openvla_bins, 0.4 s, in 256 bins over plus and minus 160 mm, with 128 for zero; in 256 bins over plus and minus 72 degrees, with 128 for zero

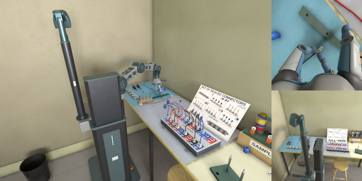R 239 6 1672, 7 93 37, -94 18 -28, 8, tips 0 -13 157, 105 0 152, 0 14 157, -102 0 154. Base. Camera 731, -5 -91 -40

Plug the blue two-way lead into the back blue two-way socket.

141 143 78 132 153 140 0 128 128 128 125 128 129 128 128 128 128 128 128 128 128 128
